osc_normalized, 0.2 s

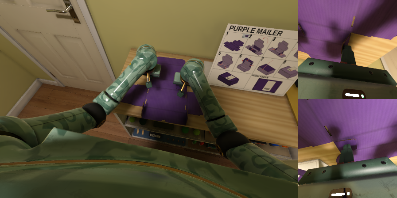R 540 -87 22, 34 0 -94, 0 100 -1, 0. L 533 95 59, 34 0 -94, -2 100 0, 0. Base. Camera 124 13 570, 47 10 -88, 21 -98 0

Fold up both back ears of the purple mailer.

[0.000, 0.000, 0.000, 0.000, 0.000, 0.000, 1.00, 0.000, -0.093, -0.099, 0.000, 0.000, 0.000, 1.00, 0.000, 0.000, 0.000]
